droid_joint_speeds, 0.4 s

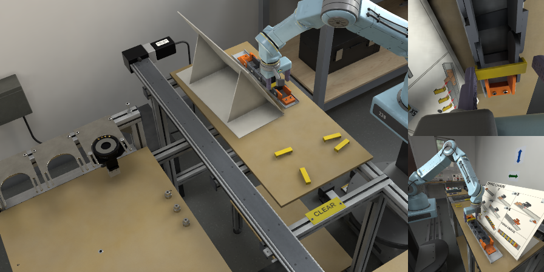R joints 20 50 -36 103 30 50 -2, 429 -358 41, -1 2 -100, -100 2 1, 68. Torso joints 521. Base. Camera 1260 767 1272, -30 -62 -73, -86 50 -7

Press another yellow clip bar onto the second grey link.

[-0.09, -0.10, -0.07, 0.02, -0.10, 0.10, 0.08, 0.05, 0.000, 0.000, 0.000, 0.000]
